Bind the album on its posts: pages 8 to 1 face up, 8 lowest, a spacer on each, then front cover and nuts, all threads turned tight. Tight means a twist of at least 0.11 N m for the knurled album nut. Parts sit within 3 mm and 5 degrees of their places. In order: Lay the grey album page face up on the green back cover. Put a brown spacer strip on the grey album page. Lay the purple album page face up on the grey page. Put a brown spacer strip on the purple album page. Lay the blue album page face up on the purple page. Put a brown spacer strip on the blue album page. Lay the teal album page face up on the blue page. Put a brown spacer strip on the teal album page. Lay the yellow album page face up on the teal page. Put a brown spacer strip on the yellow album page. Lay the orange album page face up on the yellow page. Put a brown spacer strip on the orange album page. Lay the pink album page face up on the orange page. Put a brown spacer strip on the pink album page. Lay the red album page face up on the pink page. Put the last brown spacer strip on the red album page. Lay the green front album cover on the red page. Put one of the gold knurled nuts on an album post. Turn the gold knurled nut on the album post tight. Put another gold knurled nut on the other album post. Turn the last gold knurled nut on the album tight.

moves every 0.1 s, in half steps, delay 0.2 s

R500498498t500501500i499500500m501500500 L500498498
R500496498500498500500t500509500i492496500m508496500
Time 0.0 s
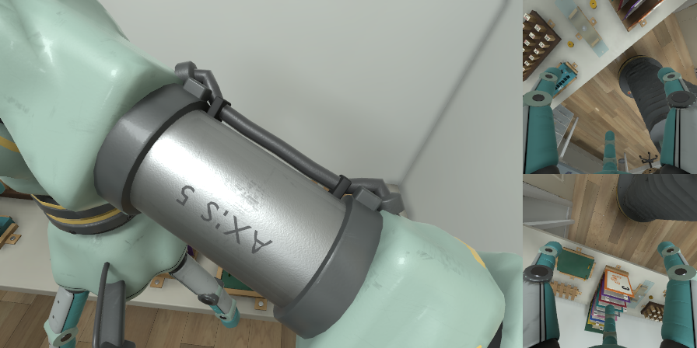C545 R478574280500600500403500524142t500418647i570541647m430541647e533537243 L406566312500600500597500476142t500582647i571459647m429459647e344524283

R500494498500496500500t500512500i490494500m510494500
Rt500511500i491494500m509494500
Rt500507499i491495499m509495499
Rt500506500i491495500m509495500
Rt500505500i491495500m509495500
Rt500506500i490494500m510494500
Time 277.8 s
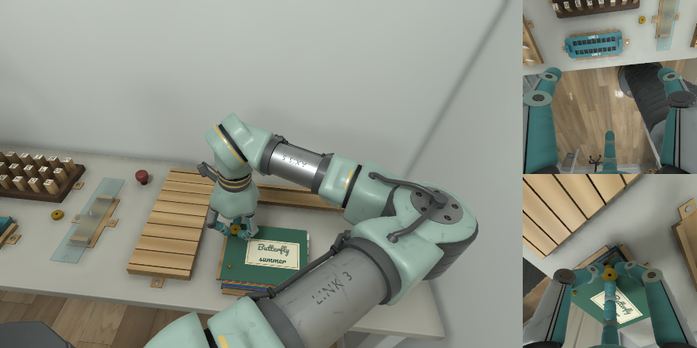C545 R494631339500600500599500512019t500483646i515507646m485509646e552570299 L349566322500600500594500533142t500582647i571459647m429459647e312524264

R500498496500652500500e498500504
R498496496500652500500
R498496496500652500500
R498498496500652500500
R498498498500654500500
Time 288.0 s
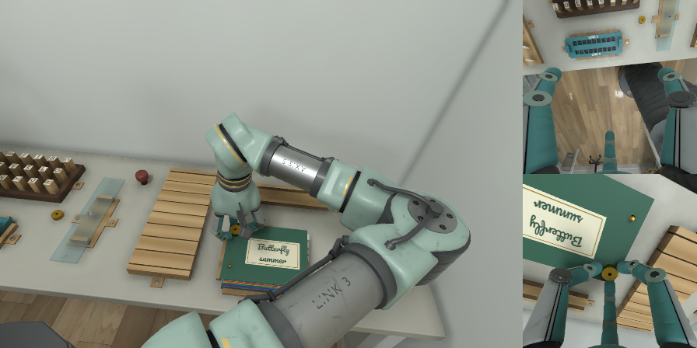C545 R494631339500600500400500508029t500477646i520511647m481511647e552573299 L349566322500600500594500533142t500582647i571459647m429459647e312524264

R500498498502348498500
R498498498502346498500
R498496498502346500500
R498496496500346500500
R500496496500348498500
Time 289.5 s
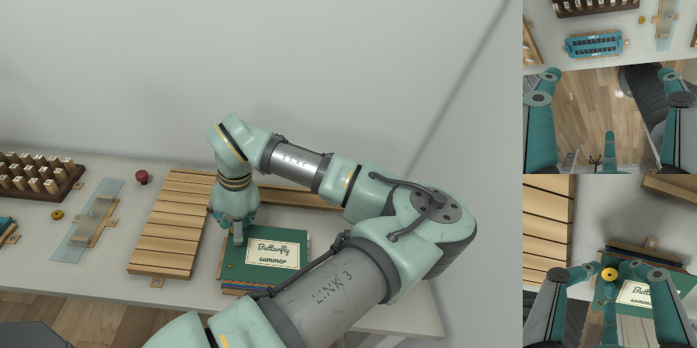C545 R494631339500600500599500484032t500476646i521512647m479512647e552570299 L349566322500600500594500533142t500582647i571459647m429459647e312524264

R498496498502346500500
R498496498500346498500
R500496498500348498500
R500496498500354498500
R500498498500392500500
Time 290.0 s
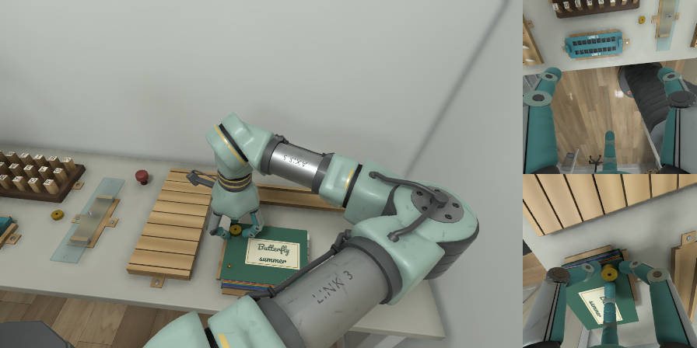C545 R494631339500600500565500576032t500476646i521512647m479512647e552569299 L349566322500600500594500533142t500582647i571459647m429459647e312524264

hold
hold
R498496498500492500500
hold
hold
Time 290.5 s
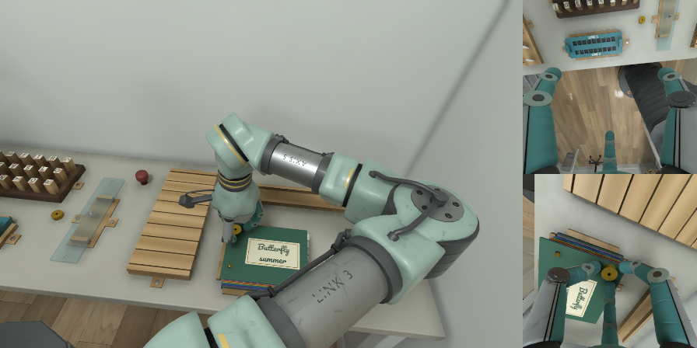C545 R494632339500600500523500597032t500476646i521512647m479512647e552569299 L349566322500600500594500533142t500582647i571459647m429459647e312524264

R500496496500504500500t500504500i496498500m504498500
R500498496500506500500t500505500i495497500
R500498494500510500500i495497500m505497500
R500498496500510500500t500505500i495497500m505497500
R500498496500512500500t500505500i499499500m505497500
R500498498500514500500t500501500i498498499m501499499
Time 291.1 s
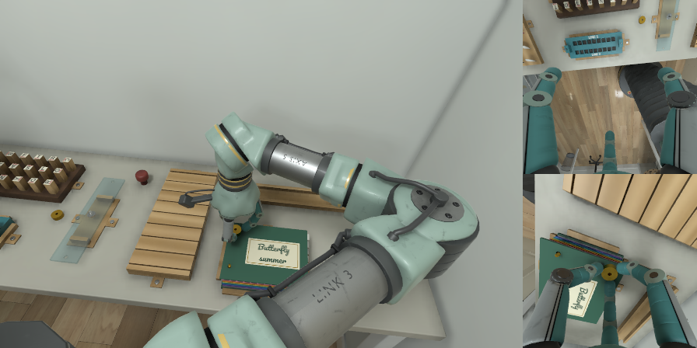C545 R494632339500600500526500597023t500481646i517510647m483510647e552569299 L349566322500600500594500533142t500582647i571459647m429459647e312524264

R500498498500524500500t500504498i491495496m507496496
R498498498500540500500t500508495i486492492m512492493
R498498498500572500500i486493493
R498498496500604500500m510493494e498498506
R498498496500628500500i488494494
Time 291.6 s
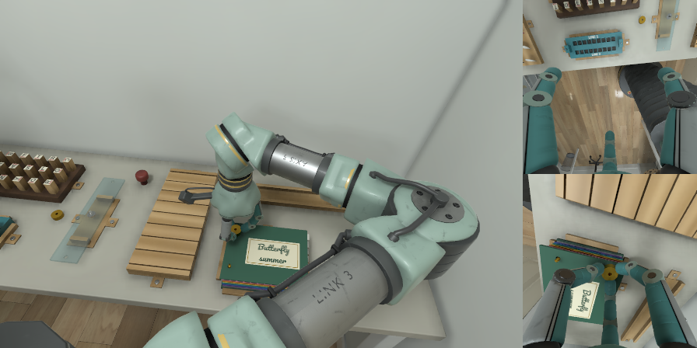C545 R494632339500600500541500591019t500482646i515508647m486509646e552569299 L349566322500600500594500533142t500582647i571459647m429459647e312524264

R498496496500640500500
R498496496500646500500t500508497
R498496498500646500500
R498496498500646500500t500509496i487493493m510492494
R500496498500646500500t500510495i485492492m512491493
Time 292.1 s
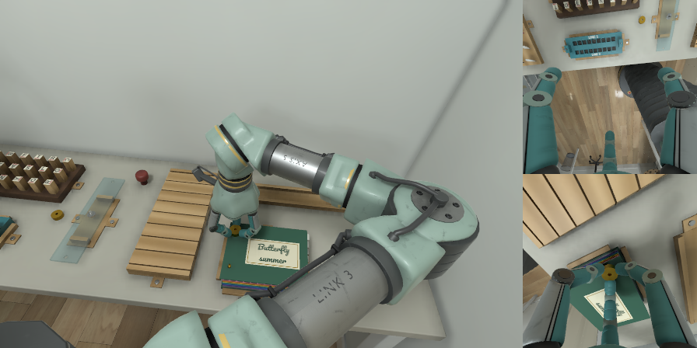C545 R494632339500600500596500529019t500482646i515509647m486509646e552570299 L349566322500600500594500533142t500582647i571459647m429459647e312524264

R500496498500648500500t500512495i484491491m514490492
R500496498500648500500i483491491
R500496498500648500500t500508496i488494494m510492494
R498498498500646500500
R498496498500646500500i489494494e498500506
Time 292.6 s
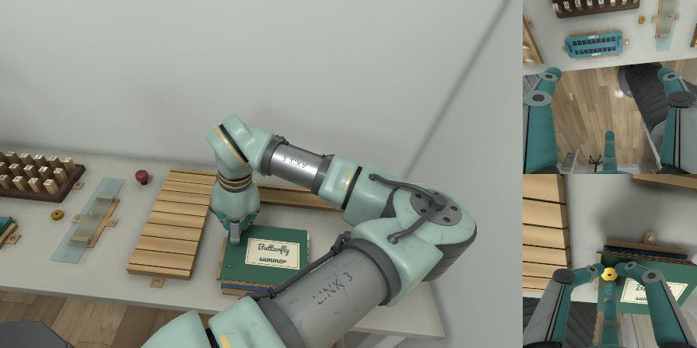C545 R494632339500600500571500429019t500482646i515509646m485508646e552571298 L349566322500600500594500533142t500582647i571459647m429459647e312524264

R498498498500646500500t500510496i487493494m512492494
R498496498500648500500t500512495i486492492m513491493
R500496498500648500500t500510496i487493494m511492494
R500498498500648500500t500508496i489493494m510492494
R500498498500646500500t500510495i488492493m512492493
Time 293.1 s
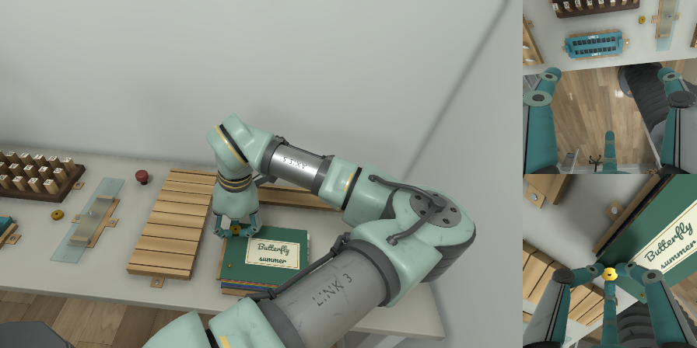C545 R494632339500600500481500402019t500482646i515509646m485508646e552571299 L349566322500600500594500533142t500582647i571459647m429459647e312524264

R500498496500646500500t500511495i486491492m513491492
R500496496500646500500t500509496i489494494m510492494
R500496496500648500500
R500496496500648500500t500510496i488493494m512492494
R500496498500648500500t500509496i489493494m511492494e496502506
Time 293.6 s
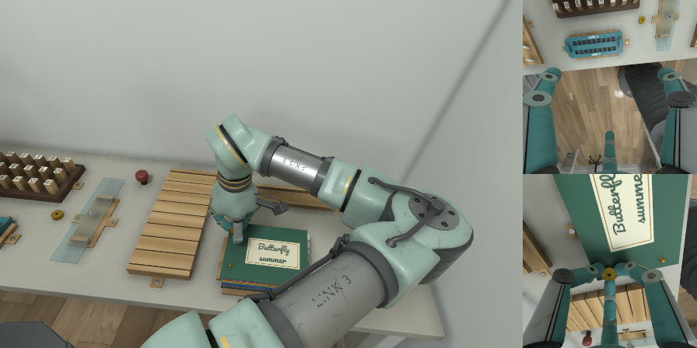C545 R494632339500600500412500452019t500482646i514509646m485508646e552573298 L349566322500600500594500533142t500582647i571459647m429459647e312524264

R500496498500640500500t500511495i488492493m513491493
R500496496500604500500t500512494i486491492m515490491
Ri485490491
hold
Rm515489491
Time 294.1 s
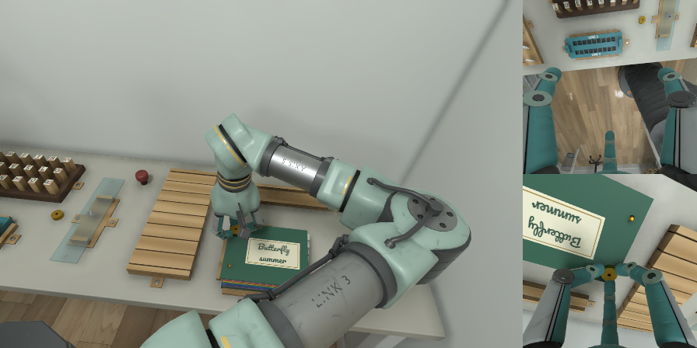C545 R494632339500600500408500538018t500483646i514509646m485509646e552573299 L349566322500600500594500533142t500582647i571459647m429459647e312524264

hold
hold
R500496496500496500500t500509496i489492494m511492494
R500496498500490500500t500503499i496497498m504497498
R500494498500478500500t500499500i501500500m499500500
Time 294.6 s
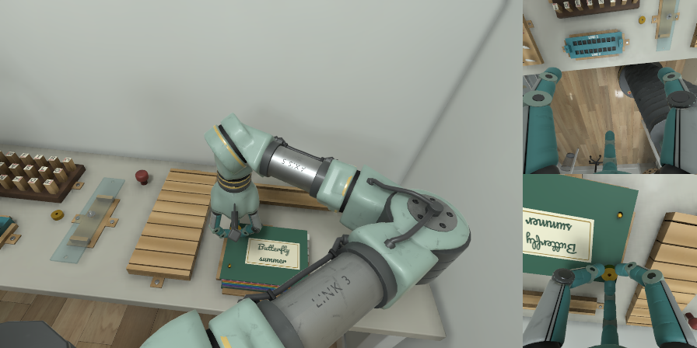C545 R494632339500600500410500544019t500482646i514509646m485509646e552573299 L349566322500600500594500533142t500582647i571459647m429459647e312524264

R500494498500460500500t500498500i502501500m498501500
R500494498500424500500t500497500i502501500m498502500
R500496498500390500500t500496500i503501500m497502500
R498496498500366500500t500498500
R498498498500354500500t500498500i503501500m497501500
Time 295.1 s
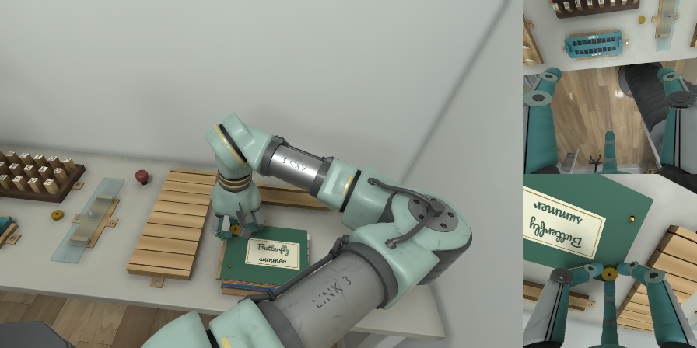C545 R494631339500600500401500512026t500479646i517511647m482510647e552573298 L349566322500600500594500533142t500582647i571459647m429459647e312524264

R498498498502350500500i503501500m498501500
R498498498502348500500t500498500
R500496496502346498500
R500496496500346498500
R500496496500346498500
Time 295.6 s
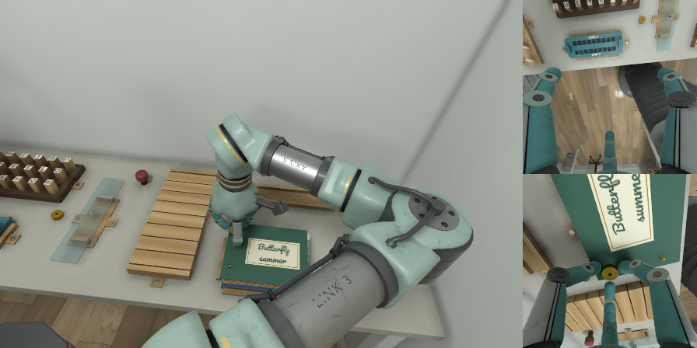C545 R494632339500600500436500423032t500476646i521512647m479512647e552572298 L349566322500600500594500533142t500582647i571459647m429459647e312524264

R498496498500348500500e498490506
R498496498500348500500
R498496498500348500500
R500498498502346500500
R500498498502346500500
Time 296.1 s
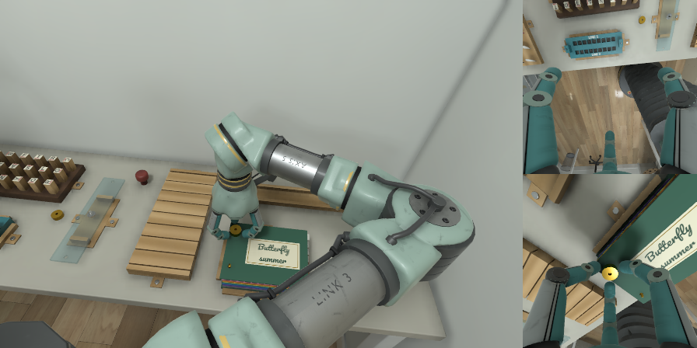C545 R494631339500600500542500409033t500476646i521512647m479512647e552571299 L349566322500600500594500533142t500582647i571459647m429459647e312524264

R500496498502346500500
R500496498500346498500
R498498496500348498500
R498498498500348498500
R498496498500348500500
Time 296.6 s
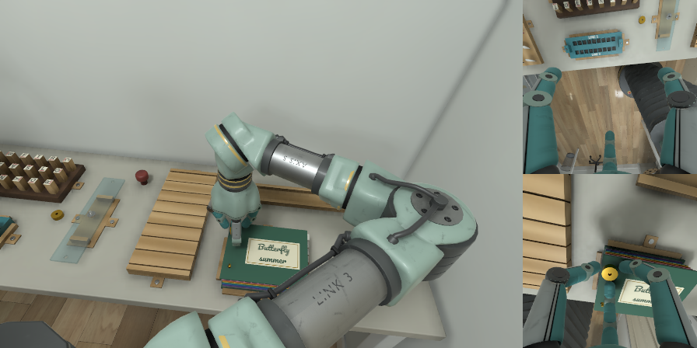C545 R494632339500600500598500479033t500476646i521512647m479512647e552570299 L349566322500600500594500533142t500582647i571459647m429459647e312524264

R500496498500346500500
R500496496500346500500
R500498496500346500500e498490504 Le502502504
R498498498500346500500
R498496498500354500500
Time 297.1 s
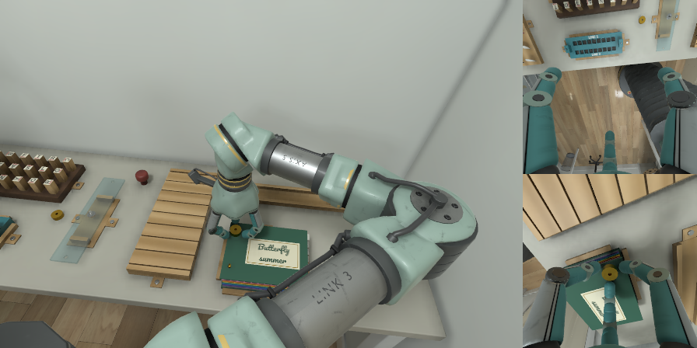C545 R494632339500600500569500572033t500476646i521512647m479512647e552569299 L349566322500600500594500533142t500582647i571459647m429459647e312524264

R498496498500392500500
hold
hold
hold
hold
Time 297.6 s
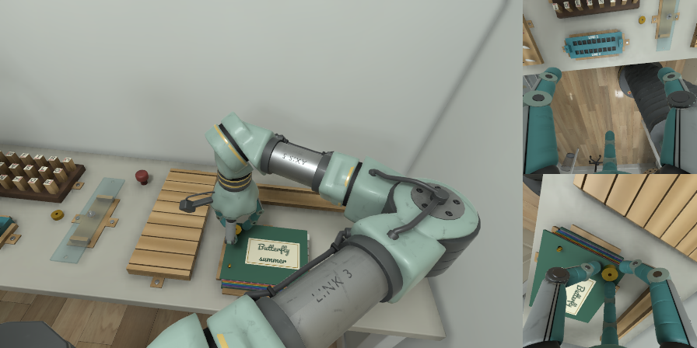C545 R494632339500600500509500600033t500476646i521512647m479512647e552568299 L349566322500600500594500533142t500582647i571459647m429459647e312524264

hold
R500498498502504500500t500503501i496498500m504498500
R502498498502506500500t500504501i495497500
R502498498500510500500t500505500i495497500m504498500
R500498498500510500500t500506500i495497500m505497500
R500498498500512500500t500506500i495497500
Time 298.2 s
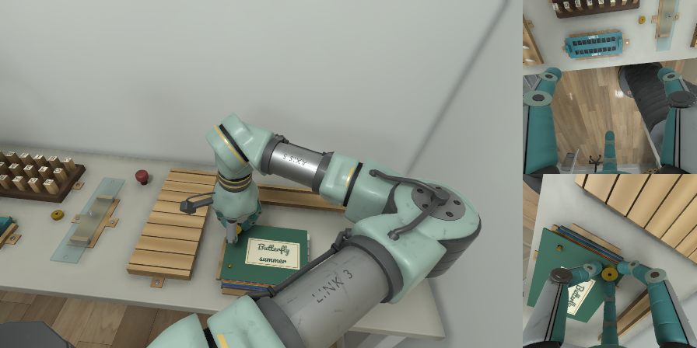C545 R494632339500600500511500599024t500480647i517510647m483510647e552568298 L349566322500600500594500533142t500582647i571459647m429459647e312524264

R500498498500512500500t500500499i499500500m505497500
R500498498500524500500t500505497i494497496m505497497
R500500498500540500500t500510495i487493492m512493493
R498500498500574500500t500516493i480489488m517490489
R498498498500608500500t500516493i480490489
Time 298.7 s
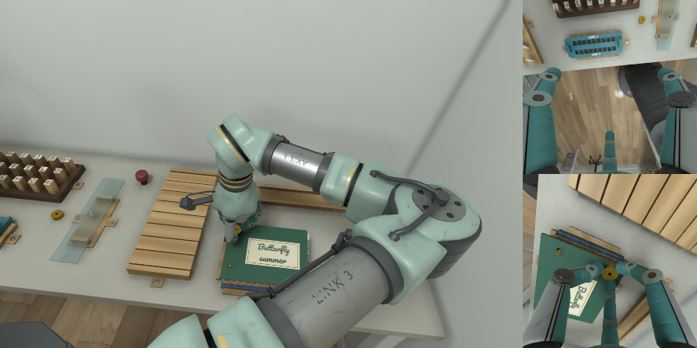C545 R495632339500600500523500597020t500482647i516508647m486509647e552568298 L349566322500600500594500533142t500582647i571459647m429459647e312524264

R500496498500634500500m517489490
R500496498500646500500
R500496498500650500500i480492489
R500498498500652500500m516488489
R500498498500652500500
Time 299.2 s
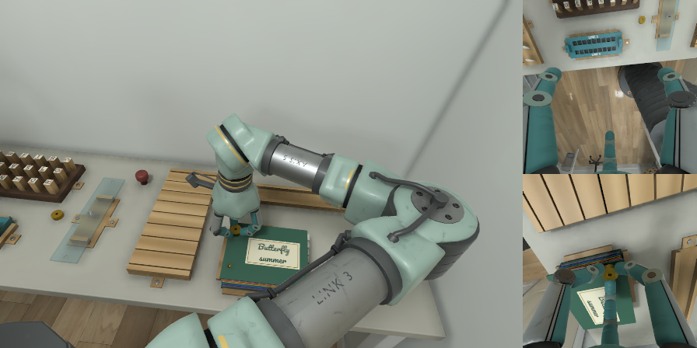C545 R495632339500600500587500549018t500483646i516507646m486509646e552570299 L349566322500600500594500533142t500582647i571459647m429459647e312524264

R500498498500652500500
R500496496500652500500e498498506
R500496496500652500500
R500496496500652500500
R500498496500652500500
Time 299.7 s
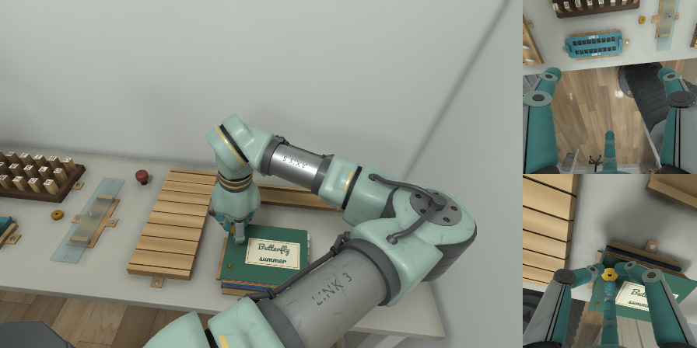C545 R494632339500600500588500452018t500483646i515508646m486508646e552570299 L349566322500600500594500533142t500582647i571459647m429459647e312524264

R500498496500652500500
R500498498500652500500i480493490
R500496498500652500500
R500496498500652500500
R498498496500652500500
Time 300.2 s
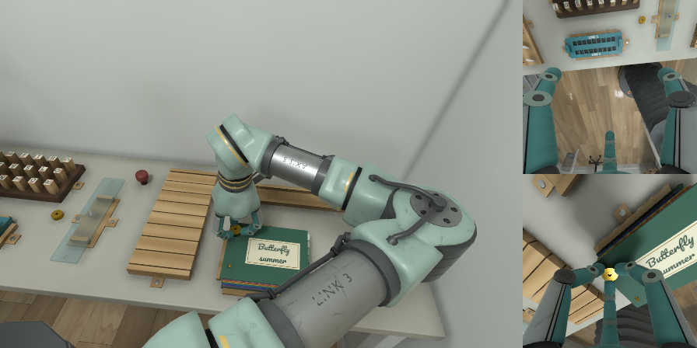C545 R495632339500600500505500400018t500483646i514508646m485508646e552571298 L349566322500600500594500533142t500582647i571459647m429459647e312524264

R498498496500652500500
R498498496500652500500
R498498498500646500500
R498496498500608500500
hold
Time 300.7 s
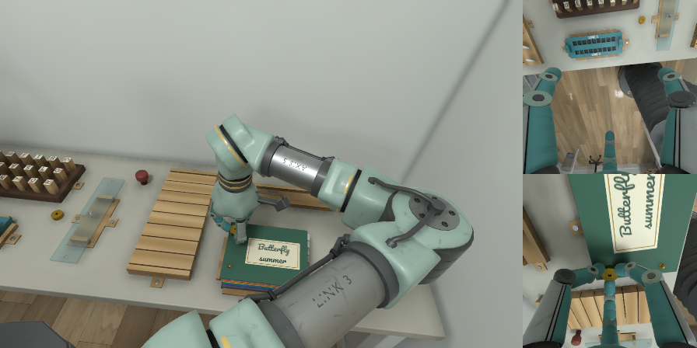C545 R495632339500600500418500443018t500483646i514509646m485508646e552572299 L349566322500600500594500533142t500582647i571459647m429459647e312524264

hold
hold
hold
hold
R500498498500542500500i482491490m519488489e498498504
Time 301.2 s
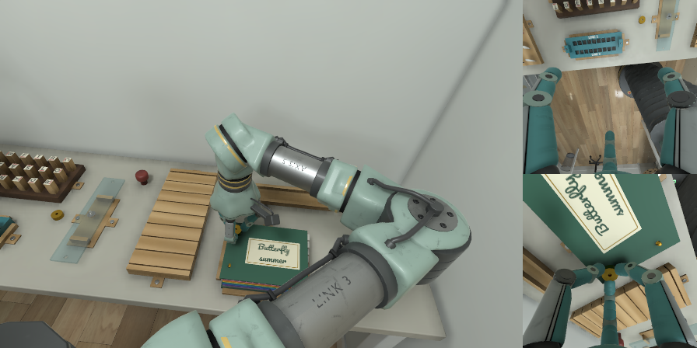C545 R495632339500600500406500467018t500483646i514509646m485508646e552573299 L349566322500600500594500533142t500582647i571459647m429459647e312524264

R500498498500582502500
R500498498500616502500
R500498498500630500500
R500498498500634500500
R498498498500630500500
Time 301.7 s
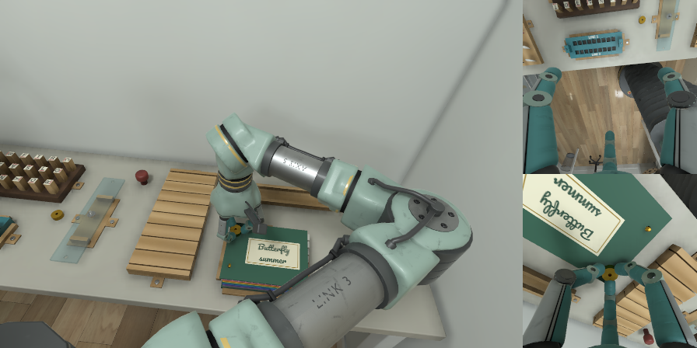C545 R495632339500600500401500515018t500483646i515508646m485509646e552573298 L349566322500600500594500533142t500582647i571459647m429459647e312524264

R498498498502596500500
R498498498500558500500i480493490
hold
R500498498500508500500
hold
